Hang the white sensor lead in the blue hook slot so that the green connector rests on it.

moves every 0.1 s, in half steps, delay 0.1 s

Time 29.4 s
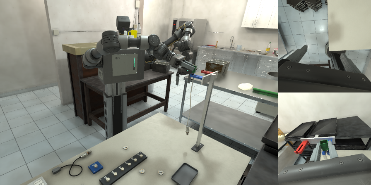C523 R581558472582529451449500414024e463529487 L591613558500600500412500453110e599513613

R509514490
R503514497
R500510500
hold
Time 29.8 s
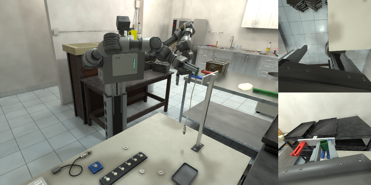C523 R583561469582529451449500414024e465532487 L591613558500600500412500453110e599513613

hold
hold
hold
hold
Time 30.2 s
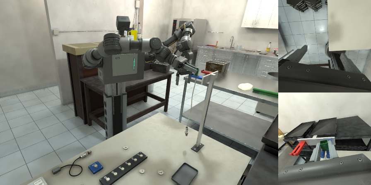C523 R583561469582529451449500414024e465532487 L591613558500600500412500453110e599513613

hold
hold
hold
hold
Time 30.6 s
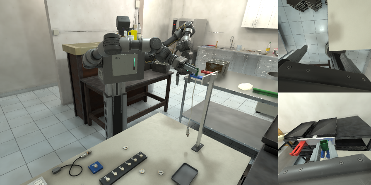C523 R583561469582529451449500414024e465532487 L591613558500600500412500453110e599513613

hold
hold
hold
hold
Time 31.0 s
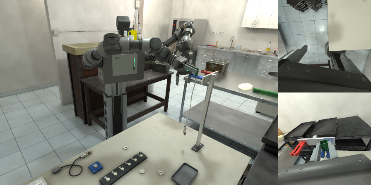C523 R583561469582529451449500414024e465532487 L591613558500600500412500453110e599513613

hold
hold
hold
hold
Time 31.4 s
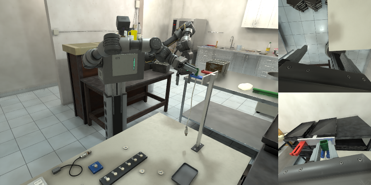C523 R583561469582529451449500414024e465532487 L591613558500600500412500453110e599513613

hold
hold
hold
hold
